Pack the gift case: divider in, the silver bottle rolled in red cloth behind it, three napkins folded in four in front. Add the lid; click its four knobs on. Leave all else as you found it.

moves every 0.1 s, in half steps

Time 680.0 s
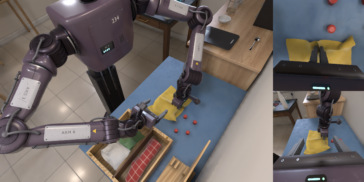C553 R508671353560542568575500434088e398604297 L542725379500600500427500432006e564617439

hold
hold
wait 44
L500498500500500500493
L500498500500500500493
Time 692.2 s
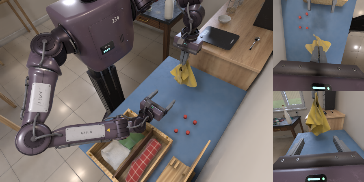C553 R518670366565517574575500434088e407616300 L540643391490599489425500566002e561565470

L501498502489502508500
L501500502490502507500
L499500503491500509500
L499498503491500509500
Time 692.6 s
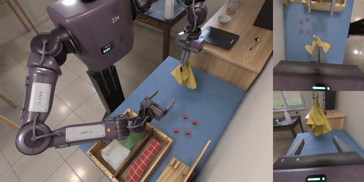C553 R519670366565518574575500434088e407616300 L540643391483597481425500566002e560571477

L499498503490500507500
L496498502492500506500
L496498502495500503500
hold
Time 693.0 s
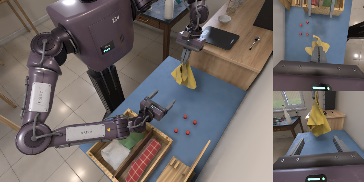C553 R519670366565518574575500434088e407616300 L540643392480595476425501566002e559575482

hold
L497498499500500500500
hold
hold
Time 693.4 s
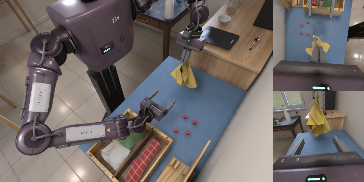C553 R519670366565518574575500434088e407616300 L540643391480595476425501566002e559576482

hold
hold
hold
hold
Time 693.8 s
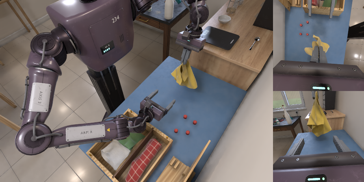C553 R519670366565518574575500434088e407616300 L540643392480595476425501566002e559576482

hold
hold
hold
hold
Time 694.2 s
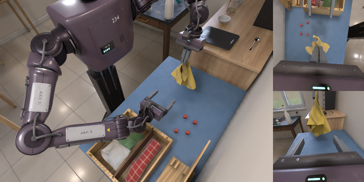C553 R519670366565518574575500434088e407616300 L540643392480595476425501566002e559576482

hold
hold
hold
hold
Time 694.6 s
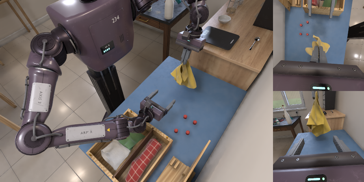C553 R519670366565518574575500434088e407616300 L540643392480595476425501566002e559576482

hold
hold
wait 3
R497498504502498499500 L496498502500502500500
R497496504502496499500 L495498503500506500500
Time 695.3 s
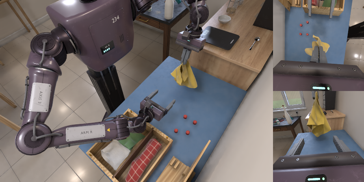C553 R518670366564517575576500435088e408616300 L540643392480595477425500566002e559576482

R498494505502494499500 L493498504500510500500
R501494506502490499496 L491496505500512500500
R500492509502488499500 L489496506500514500500
R500490509502486499493 L490496507500514500500
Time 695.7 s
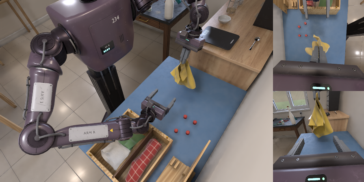C553 R519668368559516579580501440088e411616299 L539642392478595478431500573002e559575482

R500492509502486499500 L490498507500514500500
R501494511504486498493 L490498507500516500500
R500492509504488498500 L488496506500516500500
R498492510502488499500 L489496506500514500500
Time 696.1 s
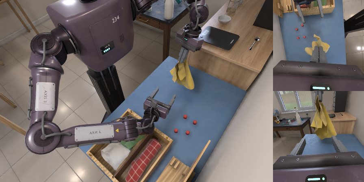C553 R520667370551513585586501449079e415616299 L537642394475595481440500580002e559575481

R498492510502486499500 L489496506500514500500
R500492509502486499495 L489496506500516500500
R500492509502486499500 L489496508500516500500
R500492509504488498500 L489496508500514500500
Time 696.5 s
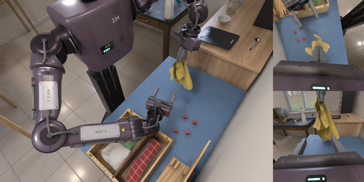C553 R520665372541512590591501458074e421615300 L535642395473595484450500587002e559574481

R498492510504488498500 L489496506500514500500e500484491
R497492508502486499495 L489496506502516499500
R499492507502486499500 L489496506500516500500
R499494507502486499497 L489498506500516500500
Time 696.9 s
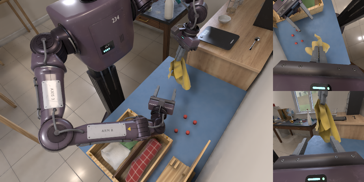C553 R520664373532509594595501468069e426615300 L534641396471595488461500592002e559572480

R498492510504486498500 L490498507500514500500
R500492509504488498500 L489496508500514500500
R499492507502488499500 L488496506500516500500
R497492508502486499495 L489496506500516500500
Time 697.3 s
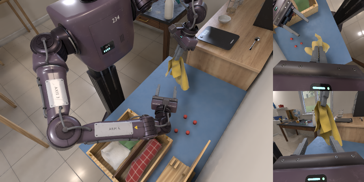C553 R521662375522507597597501478066e432614302 L532641398470595491472500596002e559571478

R499492507502486499500 L489496506500514500500
R499492507502488499500 L489496506500514500500
R498492510504488498500 L489496506499516498500
R497492508504486498496 L489496506499516498500
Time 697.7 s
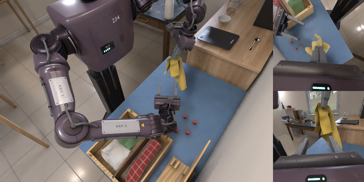C553 R521661377512505599599501487061e438613303 L530640399470595494483501599002e560570477

R497492508502486499500 L489496506500514500500
R499494507501488497500 L490498507500512500500
R500494504501492497500 L491498505500510500500
R497496504502496499500 L495496503500506500500
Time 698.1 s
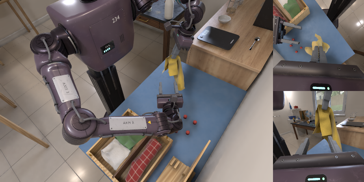C553 R522660378504504600600499496057e444612305 L529640400469595497493501600002e560569476

L496498500
hold
hold
hold
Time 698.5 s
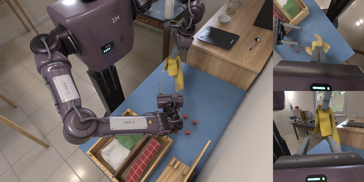C553 R522660379503503600600499497057e444612305 L529640400469595497493501600002e560568476

hold
hold
hold
hold
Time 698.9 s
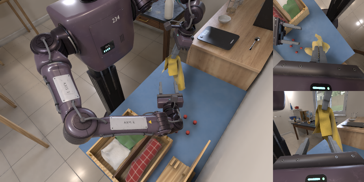C553 R522660379503503600600499497057e444612306 L529640400469595497493501600002e560568476

hold
R495498498 L496498500
hold
hold
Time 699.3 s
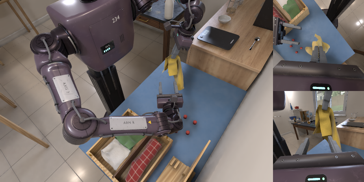C553 R521660378503503600600499497057e443612305 L529640400469595497493501600002e560568476

R497498499
hold
hold
L496498500500502500500
L496498502501502502500
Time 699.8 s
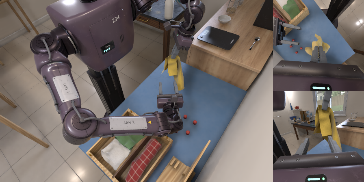C553 R521660378503503600600499497057e444612305 L529640400469595498494501600002e560568476

L498500501501500506500
L500500500498500510500
L501500502499500512500
L501500502500500513500
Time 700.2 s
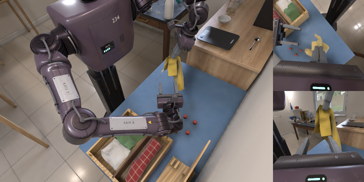C553 R522660378503503600600499497057e444612305 L530640400461592497494500600002e560570477

L501500502498500514500
L501500502498500513500
L501500502499500512500
L498500501499500512500
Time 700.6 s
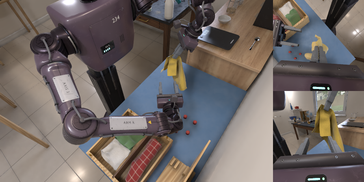C553 R521660378503503600600499497057e444612305 L530640400452588496494501600002e560572478

L500500500499500512500
L501498502499500512500
L499498503500500509500
L498500501501500506500
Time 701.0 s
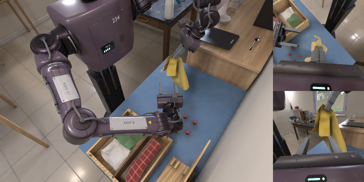C553 R522660378503503600600499497057e444612305 L531640401445583496493500600002e560574478

hold
hold
hold
hold
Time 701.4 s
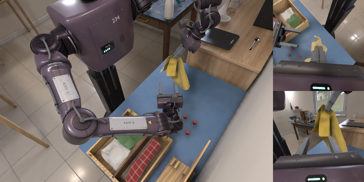C553 R521660378503503600600499497057e443612305 L531641401444583496494500600002e561574478

hold
hold
hold
hold
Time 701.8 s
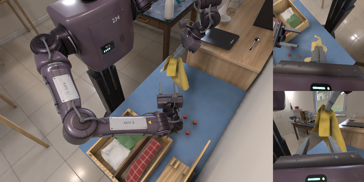C553 R521660378503503600600499497057e443612305 L531641401445583496494500600002e561574478

hold
hold
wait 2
R496498502499502503500
R495496503497506504500
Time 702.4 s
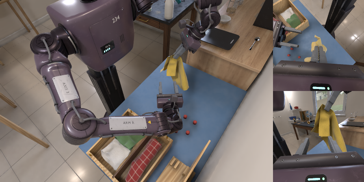C553 R522660378504503600600500496057e443612305 L531641401445583496494500600002e561574478

R492494506498512505500
R491492509497518508503
R489492510497520511500
R489492508497522511504
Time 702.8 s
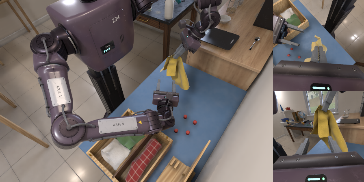C553 R520658380517507598598508482058e435613302 L531640401445583496494500600002e561574478

R489494510497522511500e455500487
R491492509497522511500
R491492509497522511500
R489492508497522511503
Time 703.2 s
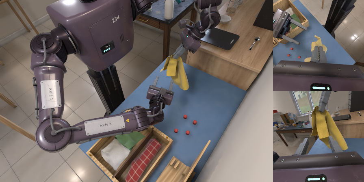C553 R519657382533512594592515465064e425613300 L531641401444583496494500600002e561574478

R489492508497522511500
R489492508497524511500
R489494508497522511500
R489494508496522509503
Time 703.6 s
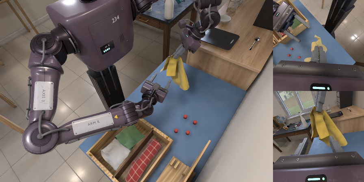C553 R517656384548518586583522449067e416614299 L531640401445583496494500600002e561574478

R491492509496522509500
R492494511497520511500
R498498517497516508500
R505502522498510505500
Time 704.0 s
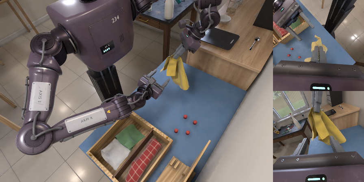C553 R516655387558523578574525438067e411614299 L531640401445583496494500600002e561574478

R512504528499504503500e526508502
R515506528e533508503
R517506527
R517506525
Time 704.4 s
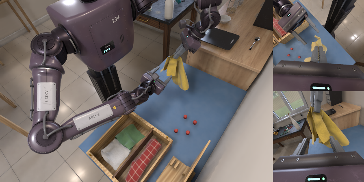C553 R520657393559524577573526437067e417617300 L531641401445583496494500600002e561574478

R514506522
R511506521
R508504516
R505500509
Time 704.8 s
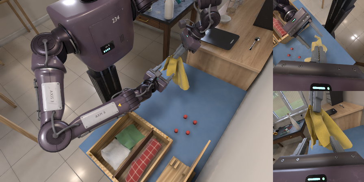C553 R523658397559524577573526437067e422620301 L531640401445583496494500600002e561574478

hold
R498500501
hold
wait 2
R497500499500502500508
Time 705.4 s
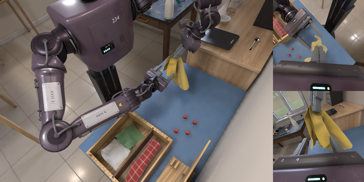C553 R524658398559524577573526436067e423620302 L531640401445583496494500600002e561574478

R499500498
R503500501
R505500502
R505502506
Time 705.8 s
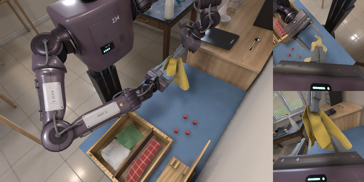C553 R525658398559524577572526436075e423620302 L531640401445583496494500600002e561574478

R505502509
R505502509
R504502507
R501500506
